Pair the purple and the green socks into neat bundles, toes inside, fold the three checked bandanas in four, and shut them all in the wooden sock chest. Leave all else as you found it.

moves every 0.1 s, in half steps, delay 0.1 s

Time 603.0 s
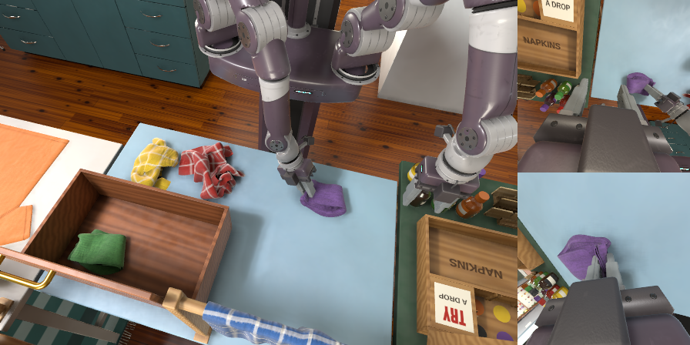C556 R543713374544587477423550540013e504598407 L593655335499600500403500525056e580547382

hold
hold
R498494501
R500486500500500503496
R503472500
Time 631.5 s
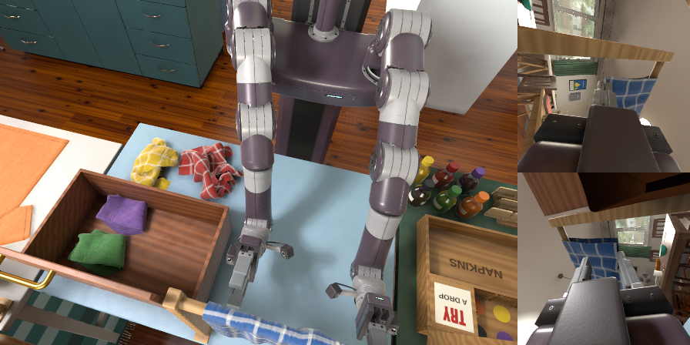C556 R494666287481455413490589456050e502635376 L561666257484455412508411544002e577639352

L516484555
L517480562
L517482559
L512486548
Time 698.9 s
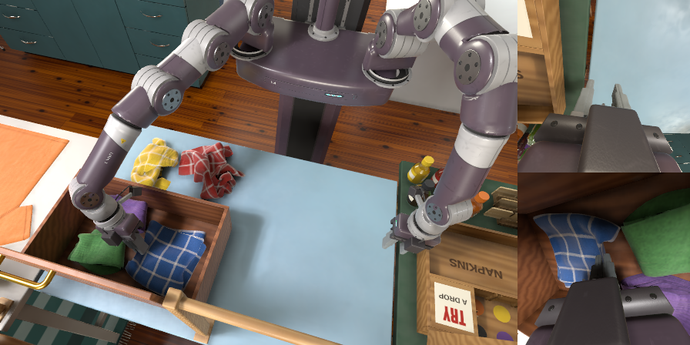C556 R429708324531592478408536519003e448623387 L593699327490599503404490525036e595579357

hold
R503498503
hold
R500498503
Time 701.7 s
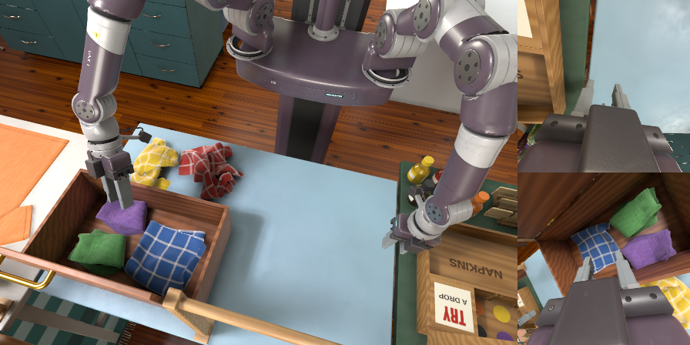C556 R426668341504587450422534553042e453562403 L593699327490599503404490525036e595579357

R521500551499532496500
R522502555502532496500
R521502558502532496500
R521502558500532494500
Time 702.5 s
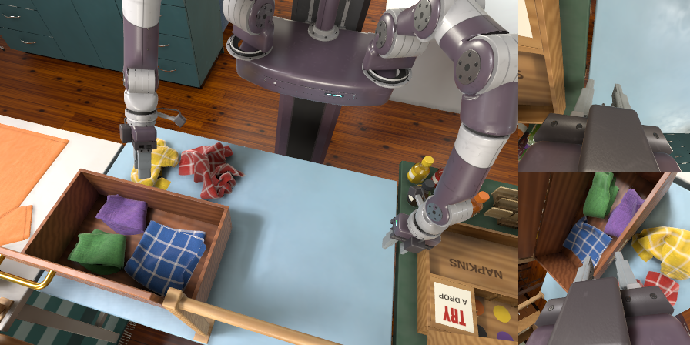C556 R433668363485587453457537582042e463556414 L593699327490599503404490525036e595579357

R517514544502530490500
R514520541502530490500
R513526539505530490500
R514530538506530489500
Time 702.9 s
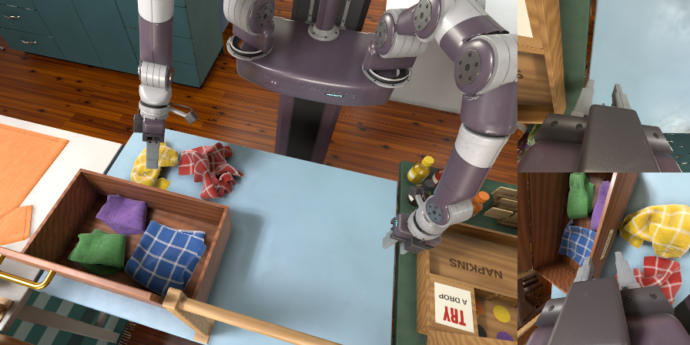C556 R436671370481588457476538589042e466556417 L593699327490599503404490525036e595579357

R514534538506530489500
R512538535508530491500
R512540532508528491500
R511538531506528489500
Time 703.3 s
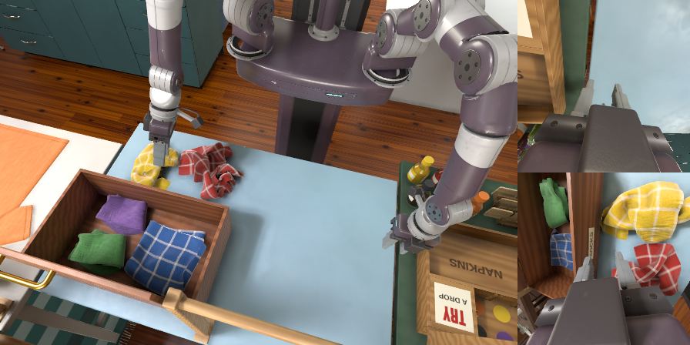C556 R439680379479592468502534594042e467562417 L593699327490599503404490525036e595579357

R509538529507530486500
R510538526507530486500
R508538525505528488500
R507536523505528488500
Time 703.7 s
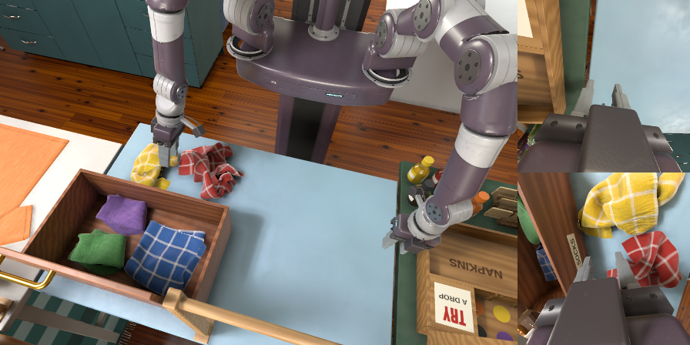C556 R440687384481595476522528593042e466566415 L593699327490599503404490525036e595579357

R506536522507528486500
R507538520509528486500
R506538519509526486500e491534492 Le502500499
R506536516509524486500e483532486
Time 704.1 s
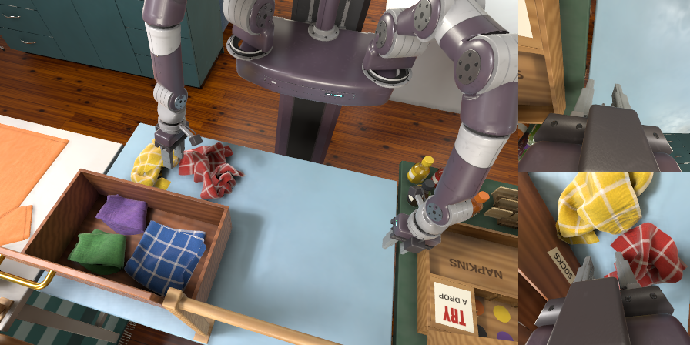C556 R442697389487598486546519587042e462574412 L593699327490599503404490525036e595579357

R505532515508524488500e469524471 Le499500498
R502524511506518492500e468516469 Le498500501
R501516507506510495500
R501506504503504497500
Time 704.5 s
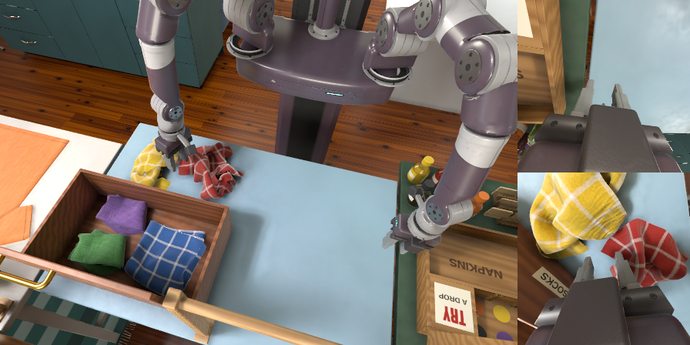C556 R443703391493600493560510580042e456578407 L593699327490599503404490525036e595579357

hold
hold
R501510504502502499500
R500524506505504496500e495526497 Le502502499
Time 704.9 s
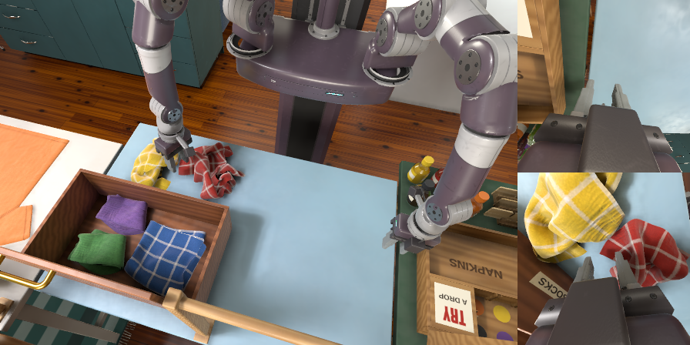C556 R443704391494600494561508579042e455579406 L593699327490599503404490525036e595579357

R499538508508506493500
R502544509509506492500
R502540506509506492500
R501530504506506495500
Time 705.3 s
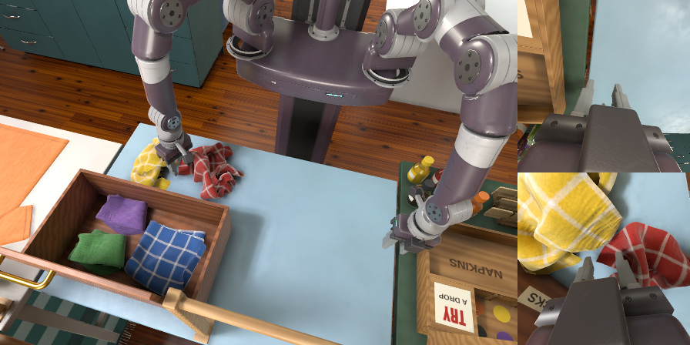C556 R443712392499600500564501577042e453588404 L593699327490599503404490525036e595579357

R501516504503504497500
hold
hold
hold
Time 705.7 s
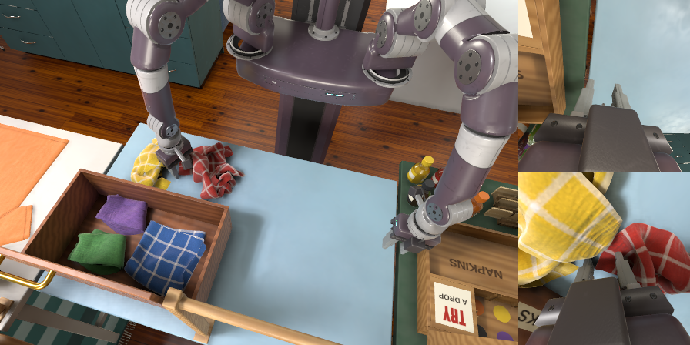C556 R443715393501600502566498575042e452589403 L593699327490599503404490525036e595579357

R504502505500500500460
R508502509500500500460
R509502511500500500468
R506502510
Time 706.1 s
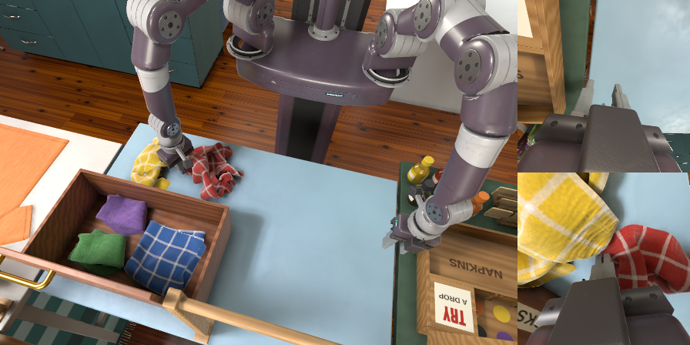C556 R444715394501600502566498575002e452589403 L593699327490599503404490525036e595579357

R508502512
R510502512
R510502512
R509502511
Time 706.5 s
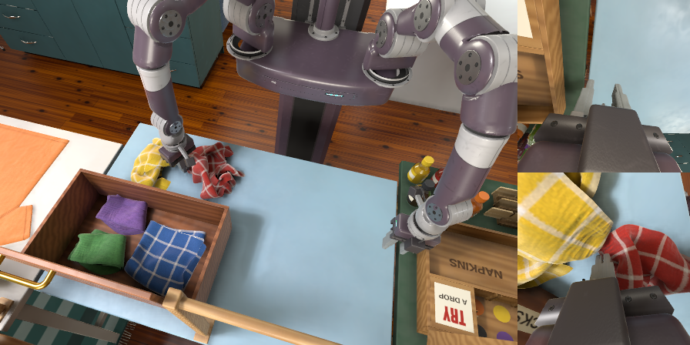C556 R445715395501600502566498575002e452589404 L593699327490599503404490525036e595579357

R507502508
hold
hold
R503490503e507494508 Le502500499
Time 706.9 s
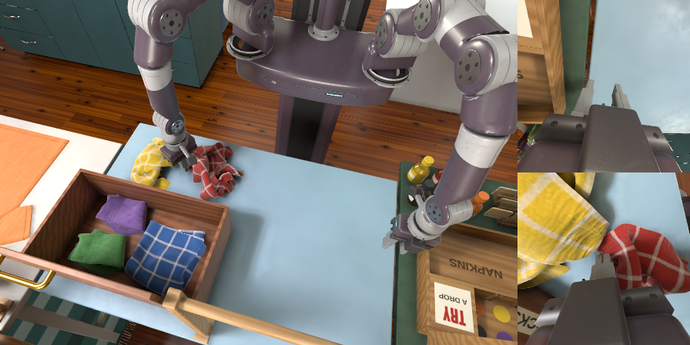C556 R446715396501600502566498575002e453589404 L593699327490599503404490525036e595579357

R504474502498500501500
R505448496
R509426492498498501500
R511414488498498501500
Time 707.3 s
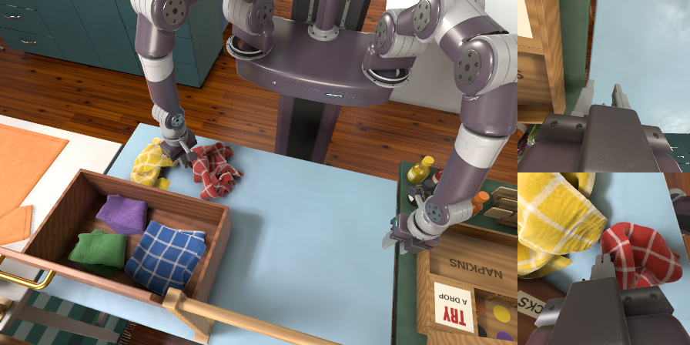C556 R447708395500600501566499575002e455584406 L593699327490599503404490525036e595579357

R512410484498498501500
R517408480497494500500
R523408477497488500500
R526410475498486501500
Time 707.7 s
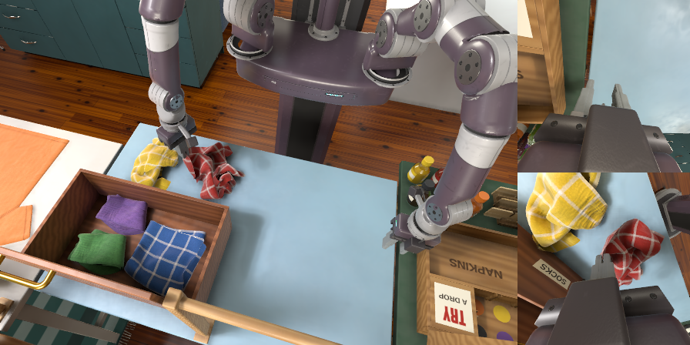C556 R450686391499600499562502578002e466564411 L593699327490599503404490525036e595579357

R527412474498484501500
R529414475497484500500
R530412474496484501500
R530412474494484502500
